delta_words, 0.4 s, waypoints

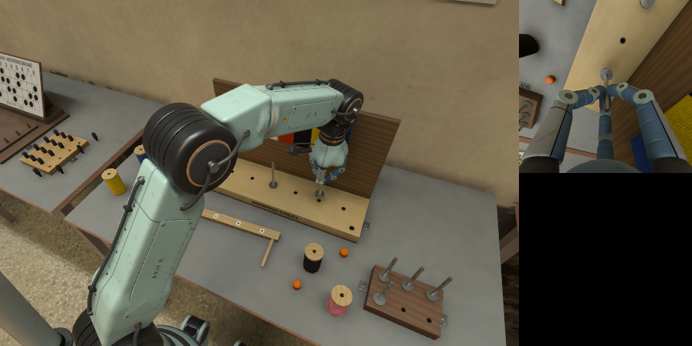R 147 613 518, -1 100 2, 43 -1 90, 2, tips 0 -8 145, 9 5 145, -8 4 145. Base. Camera 753, -3 75 66, 100 4 0

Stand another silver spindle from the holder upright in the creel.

R down 26 tipaway 0 close 1t500513493i482490488m518490488
